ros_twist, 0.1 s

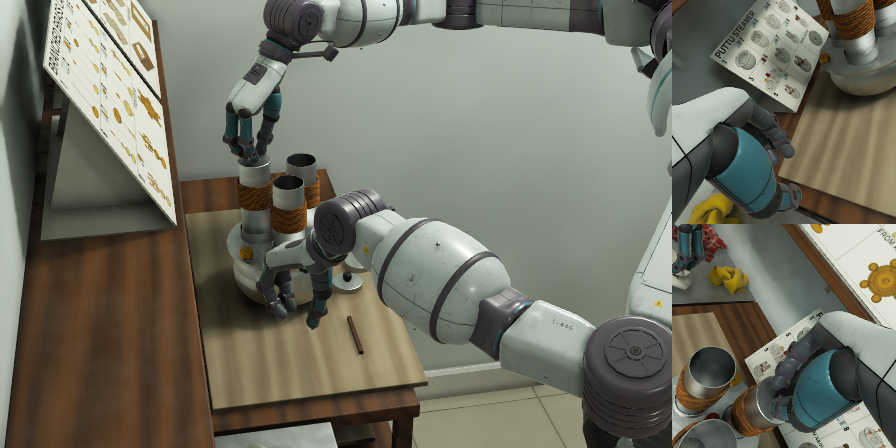R 793 -42 316, 4 -4 -100, 60 80 -1, 6, tips 22 44 153, 33 71 154, 8 70 155. L 660 304 206, 0 0 -100, -87 49 0, 33, tips 22 -31 153, 34 -84 155, 9 -84 154. Base. Camera 452 1608 1174, 10 -85 -52, -99 -12 1

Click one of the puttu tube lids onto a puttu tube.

right_twist: {linear: {x: 0.006, y: -0.001, z: -0.031}, angular: {x: 0.00, y: 0.00, z: 0.00}}
right_gripper: {position: 0.000}
right_thumb: {thumb_x: 0.000, thumb_y: 0.000, thumb_z: 0.000}
right_index: {index_x: 0.000, index_y: 0.000, index_z: 0.000}
right_middle: {middle_x: 0.000, middle_y: 0.000, middle_z: 0.000}
left_twist: {linear: {x: 0.000, y: 0.000, z: 0.000}, angular: {x: 0.00, y: 0.00, z: 0.00}}
left_gripper: {position: 0.033}
left_thumb: {thumb_x: 0.000, thumb_y: 0.000, thumb_z: 0.000}
left_index: {index_x: 0.000, index_y: 0.000, index_z: 0.000}
left_middle: {middle_x: 0.000, middle_y: 0.000, middle_z: 0.000}
cmd_vel: {linear: {x: 0.000, y: 0.000}, angular: {z: 0.00}}
